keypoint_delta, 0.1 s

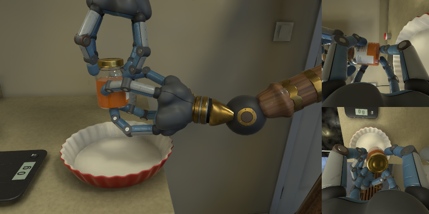R -107 99 504, -17 98 -3, 56 12 82, 77, tips 0 -47 178, 48 1 178, 0 49 178, -47 1 178. L -98 175 503, -96 0 27, 19 70 68, 61, tips 0 30 174, 52 7 176, -4 -51 177, -24 4 172. Camera 1229, 1 35 94, 100 -2 0

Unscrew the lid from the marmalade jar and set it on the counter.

R491491499506508507532499500t500500501i500499501m500500501r500500501 L500500500498490489503511509t499488493i462484484m516538483r514492493
